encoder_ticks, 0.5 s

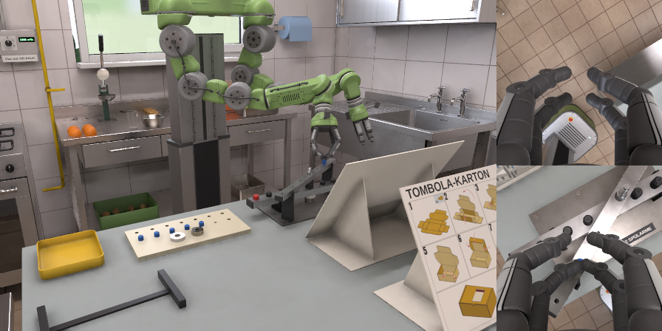R joints -44 17 48 37 108 121 -53, 554 89 148, 38 -32 -87, -64 -77 0, 17, tips 18 -16 147, 18 17 147, -18 8 146, -18 -4 144. L joints 23 -24 77 57 137 111 -105, 499 409 139, 24 24 -94, 71 -70 1, 17, tips 18 16 146, 18 -17 147, -18 -16 147, -18 17 147. Torso joints 847. Base. Camera 1433 -992 554, -73 61 -31, 64 77 -1
1545,2244,2597,2469,3280,3425,1445,17,18,-16,147,18,17,147,-18,8,146,-18,-4,144,2308,1774,2920,2701,3604,3311,854,17,18,16,146,18,-17,147,-18,-16,147,-18,17,147,847,0,0,2048

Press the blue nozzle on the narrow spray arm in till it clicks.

1547,2246,2582,2471,3290,3409,1458,17,19,-16,147,18,17,147,-18,5,144,-18,-4,145,2308,1778,2918,2698,3605,3311,855,17,18,16,146,18,-17,147,-18,-17,147,-18,17,147,847,0,0,2048
